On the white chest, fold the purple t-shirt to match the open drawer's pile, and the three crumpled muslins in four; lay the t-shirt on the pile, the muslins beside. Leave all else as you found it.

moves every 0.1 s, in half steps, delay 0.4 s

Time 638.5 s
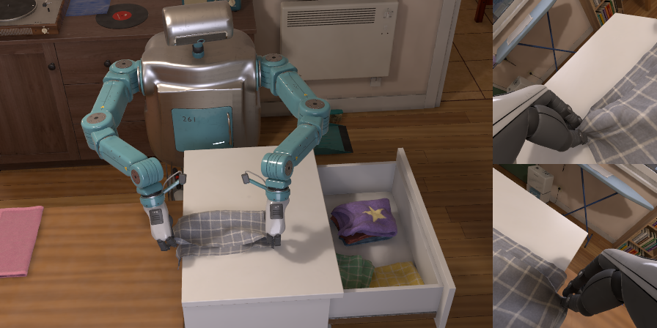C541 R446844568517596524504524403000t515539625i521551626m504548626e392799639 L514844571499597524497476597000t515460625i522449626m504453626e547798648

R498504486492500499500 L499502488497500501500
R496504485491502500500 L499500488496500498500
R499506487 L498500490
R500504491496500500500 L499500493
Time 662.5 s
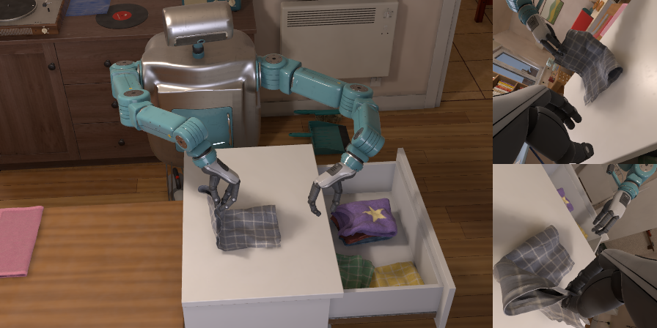C541 R480818579484594469599517500000t515538625i522550626m504547626e419783643 L551830586494595469592517534035t515478625i521428625m504428625e582803675

R491500500 L489500500 B500505500
R489500500 L489500500 B500505500
R489500500 L489502500 B500505500
R487500501 L487500499 B500506500
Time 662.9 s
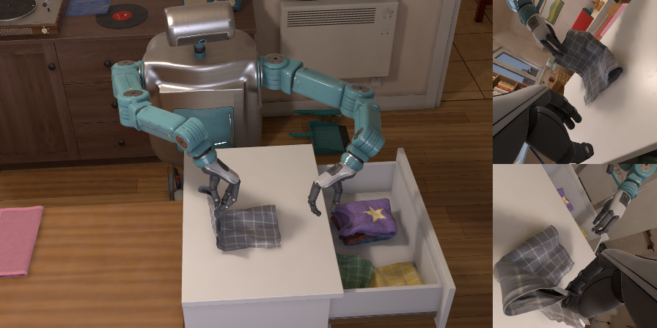C541 R480818579484594469599517500000t515538625i522550626m504547626e419783643 L551830586494595469592518534035t515478625i521428625m504428625e583803675

R487500501 L485500500 B500507500
R485500500 L485500500 B500507500
R485500500 L483500499 B500508500
R481500498 L481500498 B500509500
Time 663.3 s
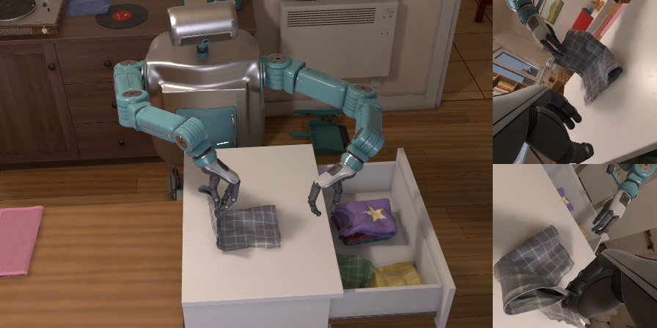C541 R480818579484594469599517500000t515538625i522550626m504547626e418783642 L551830586494595468592517534035t515478625i521428625m504428625e585803674

R481500498 L480500500 B500509500
R480500500e478490499 L482500501 B500509500
R478500499e480492500 L478500499e498494499 B500510500
R478500499 L477500498e497492497 B500511500
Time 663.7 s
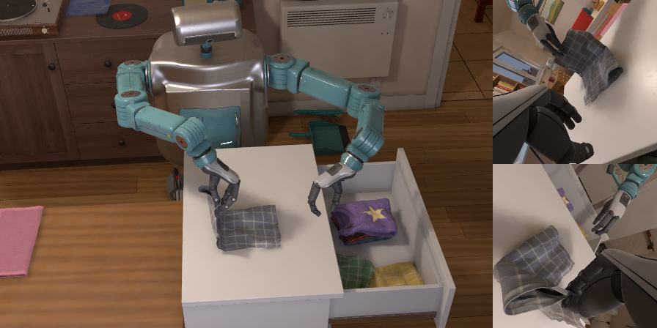C541 R480818579484594469599517500000t515538625i522550626m504547626e417783642 L551830586494595469592517534035t515478625i521428625m504428625e588803674

R478502499 L478500499 B500511500
R477502498 L478502499 B500511500
R472498499 L474498499 B500512500
R474500499 L474500499 B500513500
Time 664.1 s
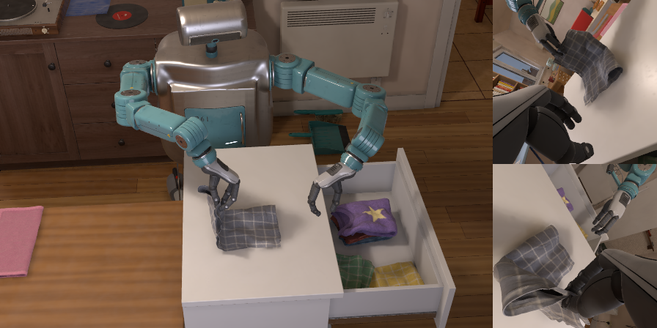C541 R480818579484594469599517500000t515538625i522550626m504547626e417782642 L551830586494595468592517534035t515478625i521428625m504428625e591803674

R474500499 L475500498 B501513500
R472500499 L472500499 B501513500
R470500498 L470500500 B500513500
R470500500 L470500500 B500514500
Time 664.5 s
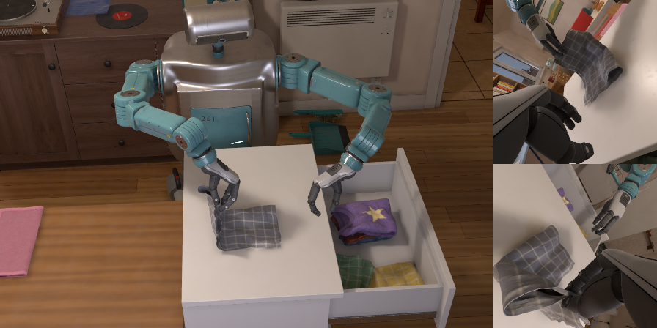C541 R480818579484594469599517500000t515538625i522550626m504547626e417782642 L551830586494595469592517534035t515478625i521428625m504428625e596802673

R471498500 L471500500 B500515500
R470500498 L470500498 B500515500
R469500497 L469500497 B500515500
R468500499e476494505 L468498499 B500515500
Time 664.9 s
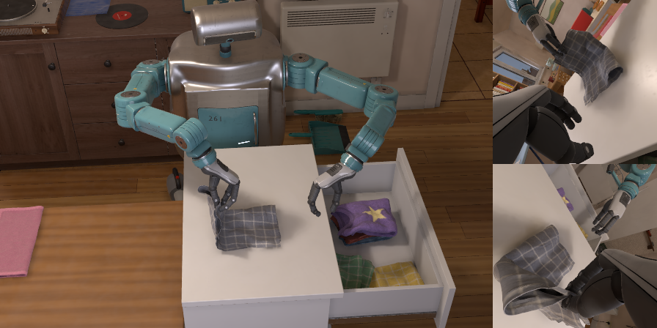C541 R480819579484594469599517500000t515538625i522550626m504547626e417782642 L551830585494595469592517534035t515478625i521428625m504428625e600802672

R468500499 L468500499 B500516500
R468500499 L468500499 B500516500
R465502500 L468502499 B500516500
R465500500 L465500500 B500516500
